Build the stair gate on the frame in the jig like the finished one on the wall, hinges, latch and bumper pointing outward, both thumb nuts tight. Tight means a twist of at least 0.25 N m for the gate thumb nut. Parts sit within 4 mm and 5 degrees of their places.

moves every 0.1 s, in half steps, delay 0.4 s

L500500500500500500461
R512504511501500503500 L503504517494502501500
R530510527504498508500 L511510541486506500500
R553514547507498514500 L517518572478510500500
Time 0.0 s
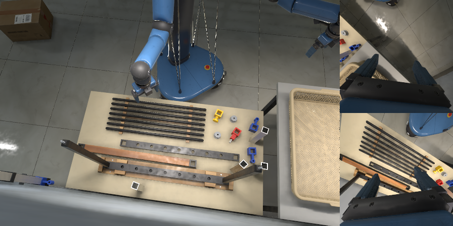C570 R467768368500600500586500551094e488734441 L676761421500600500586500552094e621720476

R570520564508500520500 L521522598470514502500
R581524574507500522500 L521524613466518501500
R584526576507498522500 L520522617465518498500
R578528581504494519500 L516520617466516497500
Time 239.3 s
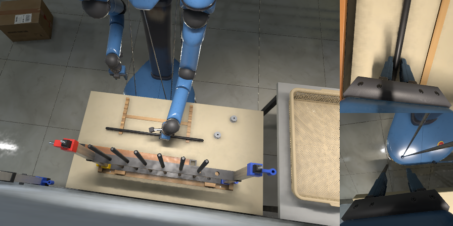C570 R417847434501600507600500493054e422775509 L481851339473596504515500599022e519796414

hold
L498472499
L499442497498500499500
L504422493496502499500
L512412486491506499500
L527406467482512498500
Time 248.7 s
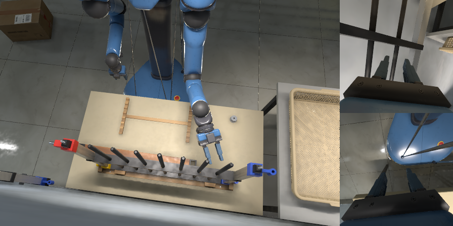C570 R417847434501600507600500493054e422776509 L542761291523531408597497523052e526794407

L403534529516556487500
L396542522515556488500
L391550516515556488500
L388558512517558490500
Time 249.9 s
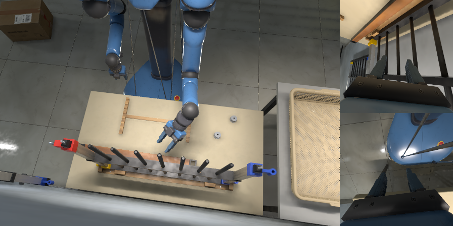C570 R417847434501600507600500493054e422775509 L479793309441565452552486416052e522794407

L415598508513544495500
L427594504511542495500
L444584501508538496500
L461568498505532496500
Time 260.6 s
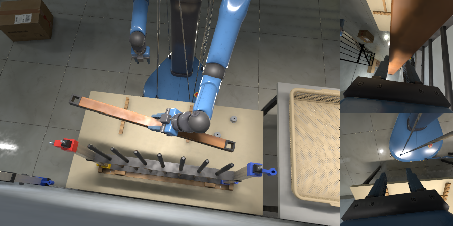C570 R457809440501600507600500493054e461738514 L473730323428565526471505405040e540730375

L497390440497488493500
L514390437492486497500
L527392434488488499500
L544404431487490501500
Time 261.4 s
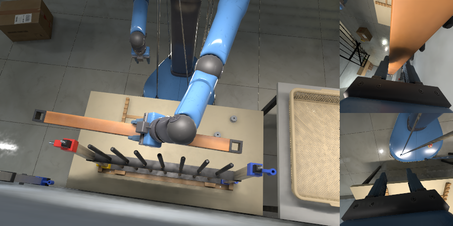C570 R457809440501600507600500493054e461738514 L468686299435574518484510402040e532681354

L539520474494500501500
L518514491
hold
L501494503
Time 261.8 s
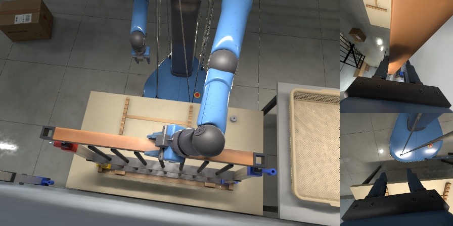C570 R457809440501600507600500493054e461738514 L483684286434574511485501401040e541672351

L501494503
hold
hold
hold
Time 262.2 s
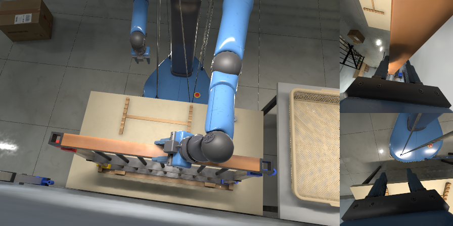C570 R457809440501600507600500493054e461738514 L485686285434574510485500401040e542673351

hold
L502494504
hold
hold
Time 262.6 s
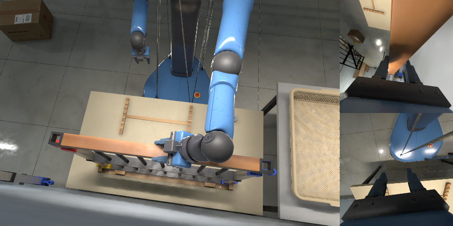C570 R457809440501600507600500493054e461738514 L485686284434574510485500401040e542673351

hold
L499514502499500502500
L496532502497500501500
L499536502
L502528501
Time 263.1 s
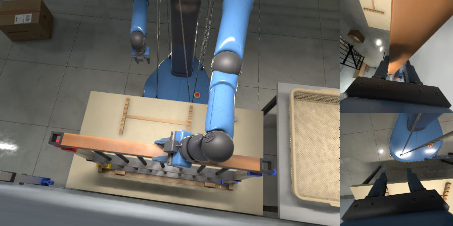C570 R457809440501600507600500493054e461738514 L485686285434574510485500401040e542673351

L503522502
L502516504
L501514503
L501516503
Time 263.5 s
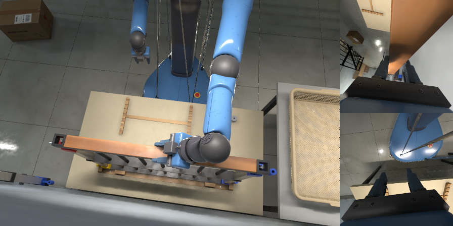C570 R457809440501600507600500493054e461738514 L485694284434574509485499401040e542680351

L501518503
L502516501
L502506501
hold
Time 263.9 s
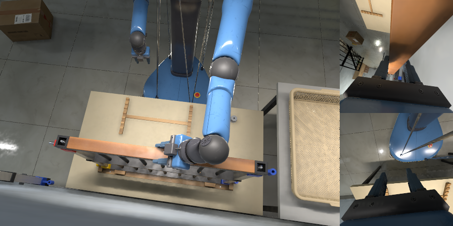C570 R457809440501600507600500493054e461738514 L485699285434574509485499401040e542684352

hold
L499498502500500500514
hold
hold
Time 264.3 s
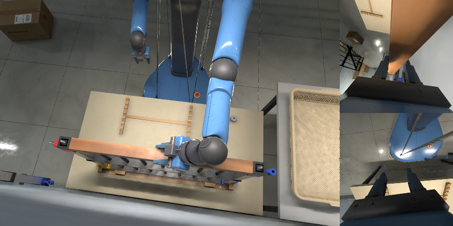C570 R457809440501600507600500493054e461738514 L485702285434574509485499401040e542686352

hold
hold
hold
L502498501
L502474501
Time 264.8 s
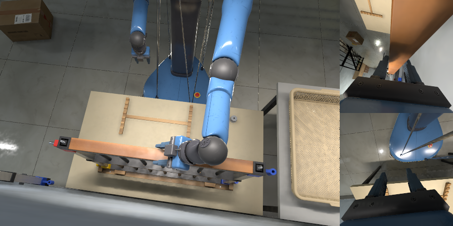C570 R457809440501600507600500493054e461738514 L485701285434574509485499401054e542685352

L499446502
L495436504
L483442510500502500496
L455454528500504500500
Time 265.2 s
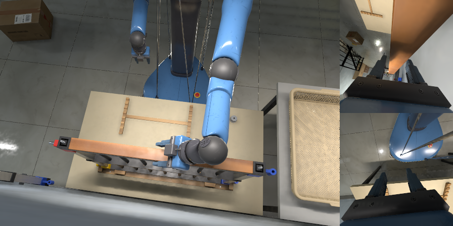C570 R457809440501600507600500493054e461738514 L485699285434574509485499401054e542684352

L428468546501506498500
L410488562501508498500
L402506574504508498500
L408532580508504496500
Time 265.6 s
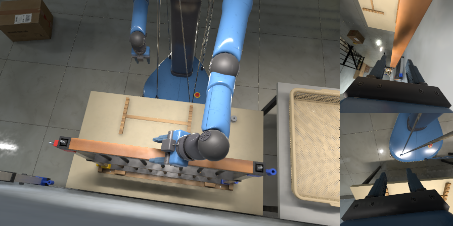C570 R457809440501600507600500493054e461738514 L480687288434574510484499401050e539676352

L423552578509500494500
L451578569512494493500
L481598557514486490500
L513612538515480488500
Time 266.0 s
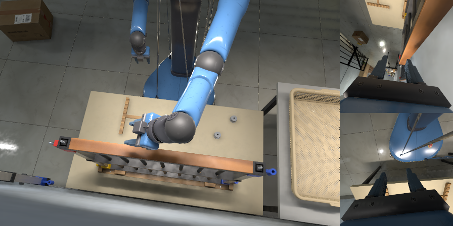C570 R457809440501600507600500493054e461738514 L459688303436576516480503402050e526683357

L537614520516478487500
L555612508516476487500
L565610503514474486500
L573606499513472487500
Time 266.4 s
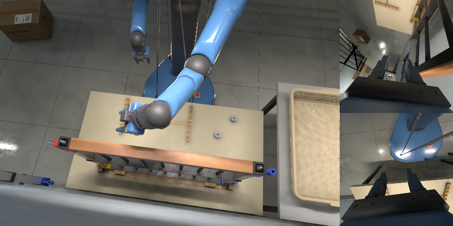C570 R457809440501600507600500493054e461738514 L454709316440579517490514401050e523704365

L576602498513472487500
L579600498513472487500
L582598500513472487500
L584596504512472486500
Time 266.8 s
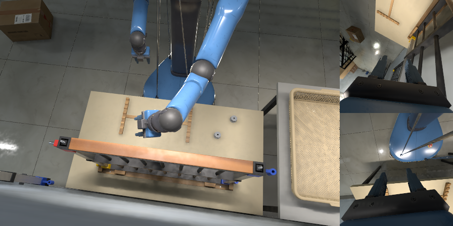C570 R457809440501600507600500493054e461738514 L468734317445582515512525404050e531722372

L584596508513472485500
L584596511514472486500
L585594514512470486500
L584594518510470485500
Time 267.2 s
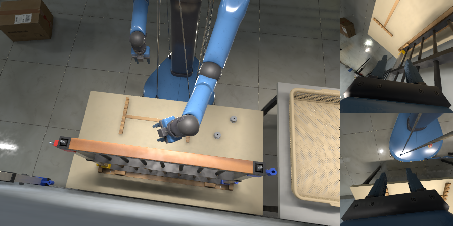C570 R457809440501600507600500493054e461738514 L486756317451586511536532412050e542735380

L582594521510472485500
L581596523511470483500
L580596527509470482500
L581596530508472481500
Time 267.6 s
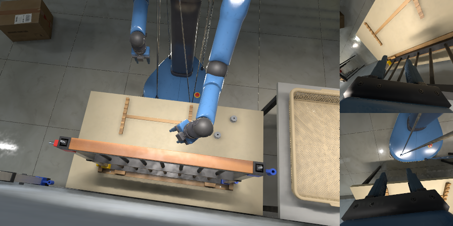C570 R457809440501600507600500493054e461738514 L505778320458590510558535426050e551745389

L581596530506470480500
L581596530505470479500
L581594530502472479500
L586592529500472478500
